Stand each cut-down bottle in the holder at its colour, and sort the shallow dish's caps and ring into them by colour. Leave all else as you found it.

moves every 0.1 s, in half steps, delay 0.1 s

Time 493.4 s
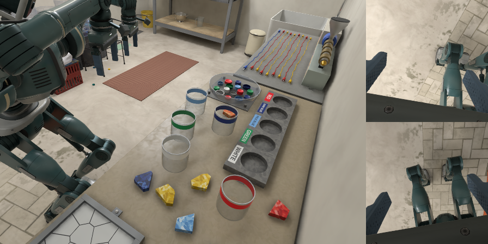C540 R440594433500600500480500402110e414553364 L445615520500600499481499402110e391567572

hold
R495504488
R490510468
R481518441
R474524420
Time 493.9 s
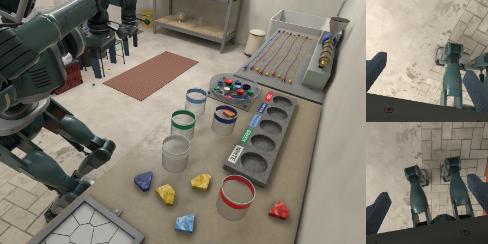C540 R438596427500600500480500402110e412555357 L445615520500600499481499402110e391567572

R471528409e459524414
R470528407e452526416
R468528406e448532417
R470528407e443536422
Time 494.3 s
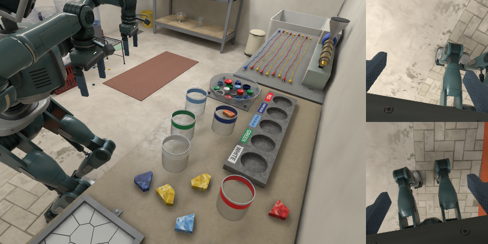C540 R431602406501600500480501402110e402561338 L445615520500600499481499402110e391567572

R470528407e437538429
R470528407e432544431
R470528407499498502500e428546439
R470530407e420548443
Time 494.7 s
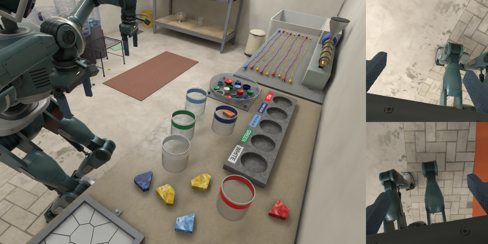C540 R425609386500600501481501402110e387571323 L445615520500600499481499402110e391567572

R472528407
R470528407
R469528409498500499500
R470528407
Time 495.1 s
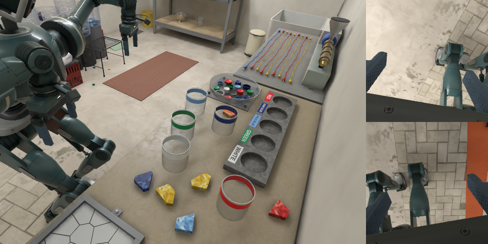C540 R418615366500600501481501402110e368582314 L445615520500600499481499402110e391567572

R472528405
R472528407
R474524420
R480518438
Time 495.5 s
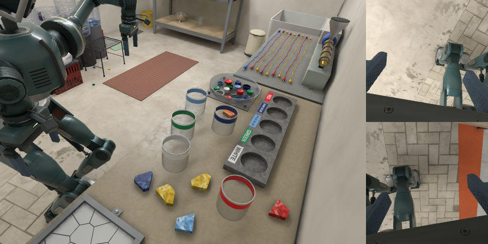C540 R412621346500600501481501402110e350592312 L445615520500600499481499402110e391567572

R489510464
R495504486
hold
hold
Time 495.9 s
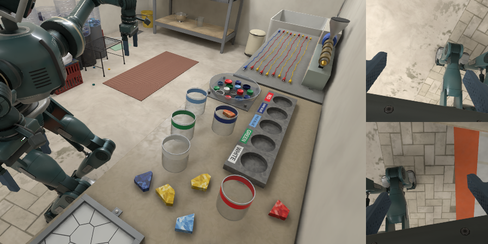C540 R410623341500600500481500402110e346594312 L445615520500600499481499402110e391567572

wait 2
R502496501 L500496500
R500486500e502484501 L500486500e500486500
R500474500e500470500 L500474500e500472500
R500462500e500460500 L500462500e500462500
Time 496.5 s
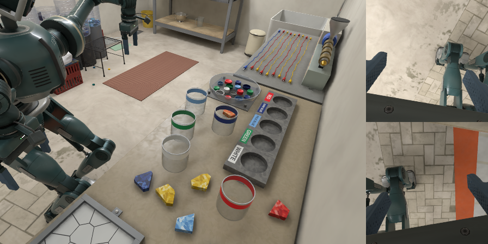C540 R410619341500600500481500402110e346590312 L445612520500600499481499402110e391564572

R500452500e502456501 L500452500e499456498
R500450500e504458499 L500448500e499454498
R500458500e502460501 L500458500e500460500
R500460500e502460501 L500460500e500460500
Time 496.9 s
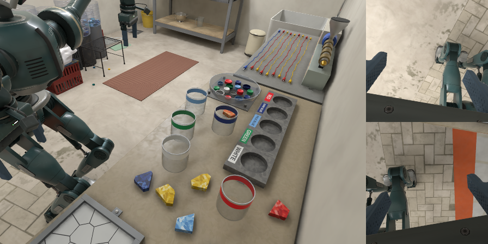C540 R410609341500600500481500402110e347581312 L445601520500600499481499402110e391554571

R500460500e500460500 L500462500e500460500
R500462500e500462500 L500462500e500462500
R500462500e500460500 L500460500e500462500
R500462500e500460500 L500462500e500462500
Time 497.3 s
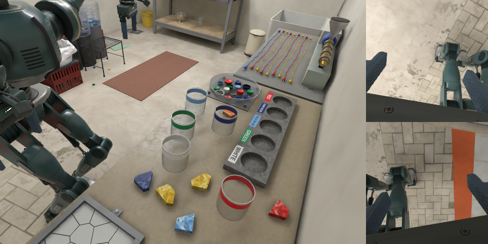C540 R410600341500600500481500402110e347572312 L445593520500600499481499402110e391545571

R500464500e500464500 L500466500e500464500
R500466500e500466500 L500466500e500464500
R500464500e500464500 L500464500e500464500
R500464500e500462500 L500464500e500464500
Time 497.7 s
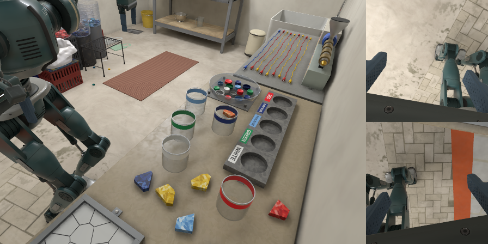C540 R410592341500600500481500402110e347565312 L445585520500600499481499402110e391537571

R500462500e500462500 L500464500e500464500
R500470500e498464499 L500468500e501466502
R500482500e496472501 L500482500e503474503
R500494500
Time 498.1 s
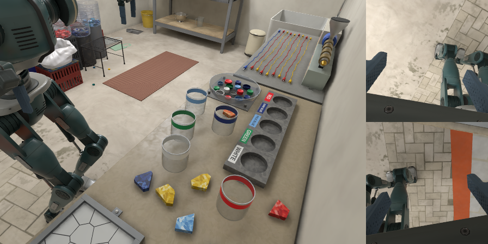C540 R410586341500600500481500402110e346557312 L445578520500600500481500402110e391530572

L500500500
hold
hold
hold
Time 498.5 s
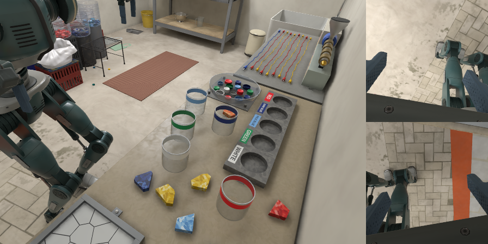C540 R410586341500600500481500402110e346557312 L445578520500600499481499402110e391530572

B502500499
B508501495
B517501490
B528502484
B538502478
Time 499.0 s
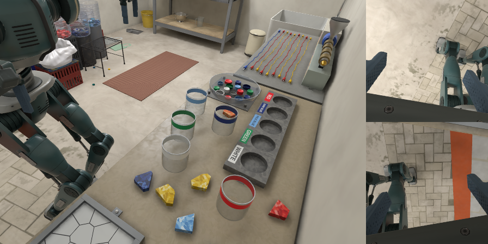C540 R413586339500600500479500402110e349557311 L452578517500600499479499402110e401530570

B547502472
B554503468
B559503465
B563503463
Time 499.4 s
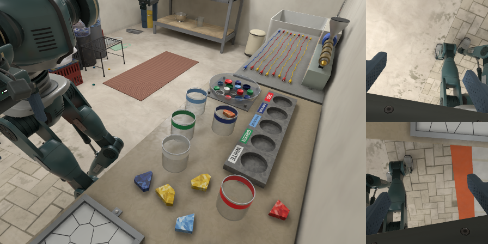C540 R424586331500600500470500405110e359557309 L479578505500600499470499405110e435530561

B566503461
B568503460
B566502461
B563502463
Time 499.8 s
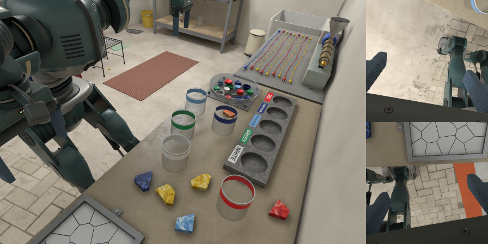C540 R439586319500600500459500409110e371557304 L514579485500600499459499409110e477530545

B559503465
B553503469
B546502473
B538502477
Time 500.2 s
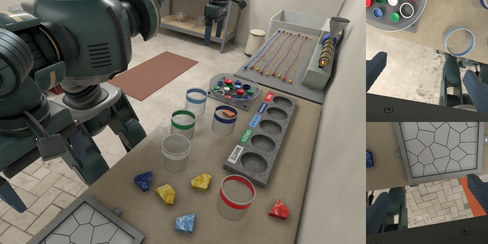C540 R450586306500600500450500413110e381557299 L542579464500600499450499413110e510530529

B529502482
B519501488
B508500495
hold
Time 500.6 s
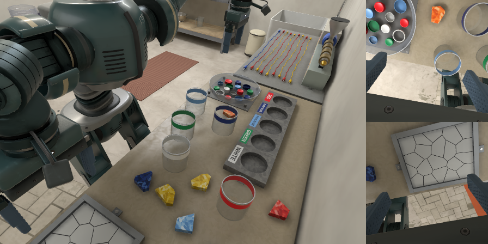C540 R455586300500600500446500416110e384557297 L553579453500600500446499416110e522530521

hold
hold
hold
hold
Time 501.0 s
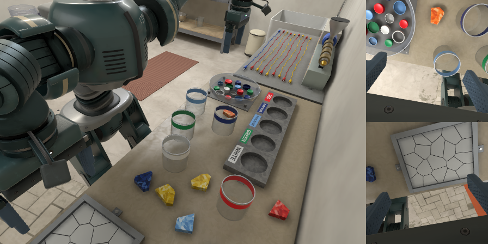C540 R454586300500600500446500416110e384557297 L553578453500600499446499416110e521530522

hold
hold
L500502502
L496504504498496502500
L495506507498494504500
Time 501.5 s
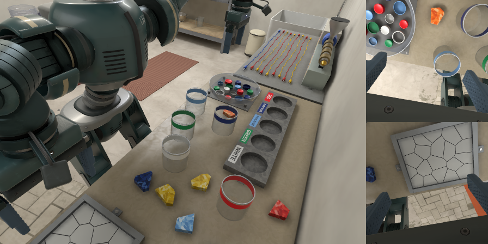C540 R454586300500600500446500416110e384557297 L553579454499600499447499415110e521531522

L493508509498494504500e495512509
L489512511497492506500e493520513
L485514510495490509500e494528515
L483518510495490509500
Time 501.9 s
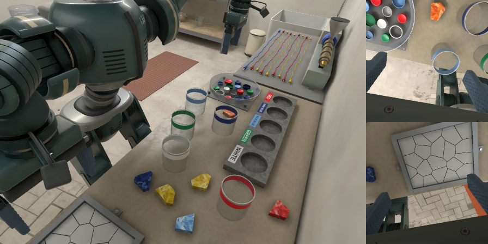C540 R454586300500600500446500416110e384557297 L550581456495600496452494412110e520536525

L483520506495490511500
L480522502495490513500e503542512
L476524499495492513500e507548509
L473524493495494513500e509546505
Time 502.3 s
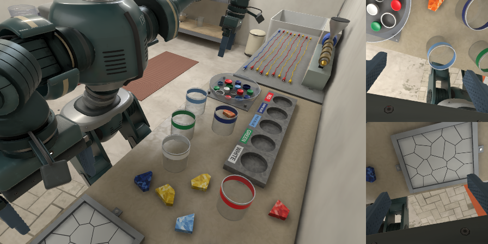C540 R454586300500600500446500416110e384557297 L546586456487599492459487410110e521545528

L472524487498496514500e516548500
L470522483498500514500e523550493
L472520479499504512500e527544487
L471516477501506512500
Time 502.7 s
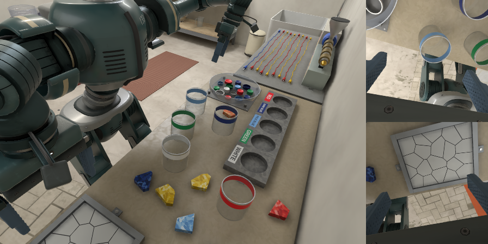C540 R454586300500600500446500416110e384557297 L539591453477597490461481410110e525555526

L471516477505506511500e534534478
Re498496500 L471512477507508507500e535526474
Re500500500 L473510479509510505500e535518472
L478506482508510503500e535512472
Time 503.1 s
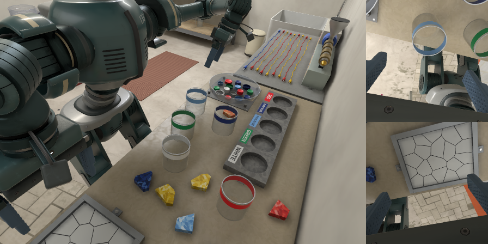C540 R454586300500600500446500416110e384556297 L533594448471595496457483411110e533561521

L480504486510510501500e533504472
Re500502500 L483502488512510499500e531498470
L485500492512508497500e529492473
L487500495512508497500e524494477
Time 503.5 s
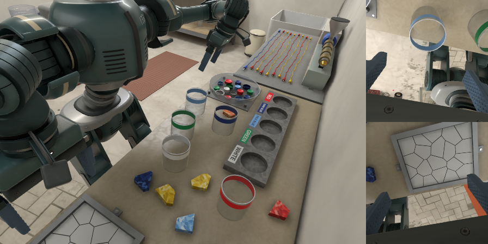C540 R454586300500600500446500416110e384557297 L529594445472596507450491414110e539561514

L492500497510508497500e520492480
Re498498500 L494500497508506497500e514488482
L496500498508504497500
L496498500506502497500
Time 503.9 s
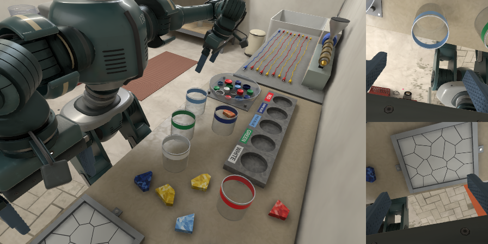C540 R454586300500600500446500416110e384557297 L528594444475596515446499416110e543559510

hold
L500500500
hold
hold
L498522498500502500492
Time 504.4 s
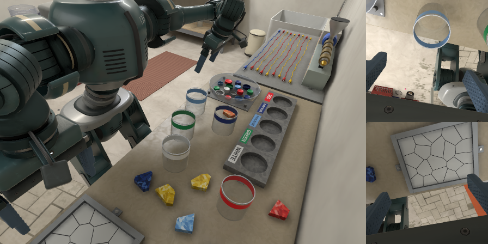C540 R454586300500600500446500416110e384557297 L527594444475596516446500416110e543559509

L496546498
L496570498502500500500
L496590498
L494596499
